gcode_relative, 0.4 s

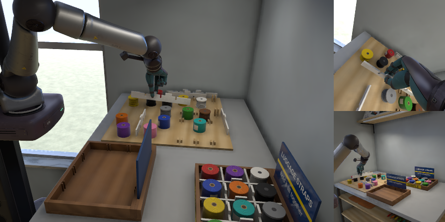R 525 125 91, 1 0 -100, 15 99 0, 2, tips 15 38 124, 24 55 125, 6 55 125, -10 41 61, -22 40 55. Base. Camera 576 -857 455, 1 91 -41, 100 0 2

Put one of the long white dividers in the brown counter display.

G91 G1 X-41.1 Y-61.2 Z4.3 A0.0 B0.2 C-15.4 S0.0
